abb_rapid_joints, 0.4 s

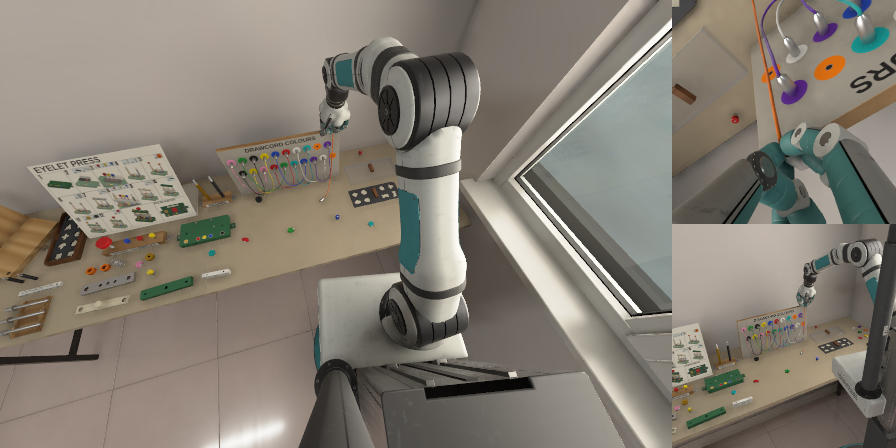R joints -12 31 86 -1 46 2, 718 134 271, 30 5 -95, 94 16 30, 32, tips 0 28 100, 7 0 144, 13 18 147, -13 18 147, -8 0 144. Torso joints 709. Base. Camera 8 182 837, 48 -4 -88, -8 -100 0
MoveAbsJ [-11.7,31.1,85.6,-1.0,45.8,2.5], vmax, fine, tool0;
g_MoveTo 31.8;
Set_thumb [0.0,27.9,100.4];
Set_index [7.0,-0.4,143.8];
Set_middle [13.0,17.5,147.1];
Set_ring [-13.3,17.6,147.0];
Set_little [-8.0,-0.3,144.1];
Set_torso [709.1];
Set_base [0.0,0.0,0.0];

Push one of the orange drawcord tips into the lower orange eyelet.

g_MoveTo 13.6;
Set_thumb [0.0,27.9,100.8];
Set_index [-10.9,3.1,130.0];
Set_middle [7.8,12.1,145.0];
Set_ring [-7.0,12.0,145.1];
Set_little [13.6,-2.9,129.6];
Set_base [0.0,0.1,0.0];
